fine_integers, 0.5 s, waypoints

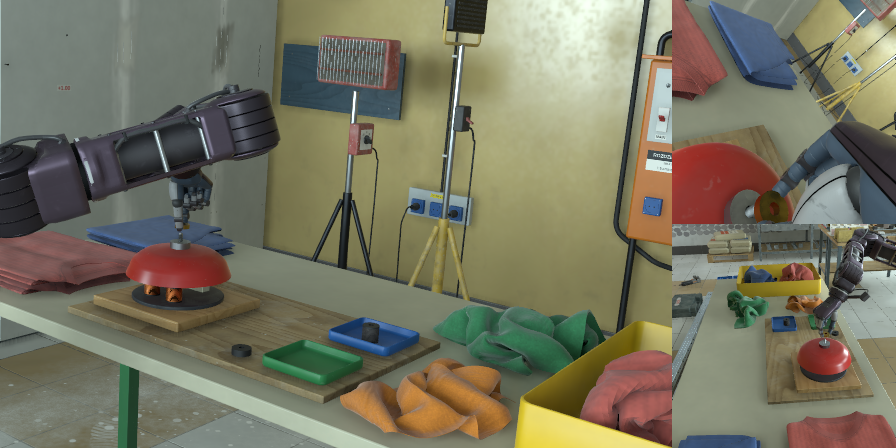R 537 -31 170, 3 1 -100, 90 43 3, 12, tips 13 20 104, 13 52 105, 5 38 53, -9 35 48, -18 34 43. Base. Camera -644 -1061 505, 84 51 -20, 53 -84 7
53750,-3097,17005,16739,26379,383,1178,1257,2038,10433,1317,5200,10531,538,3753,5325,-875,3464,4767,-1797,3436,4336,0,0,0

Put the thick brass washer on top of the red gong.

54114,-2530,16378,16358,26541,536,0,1360,3269,10147,1537,4006,10134,536,3754,5316,-894,3480,4743,-1759,3442,4346,8,9,1
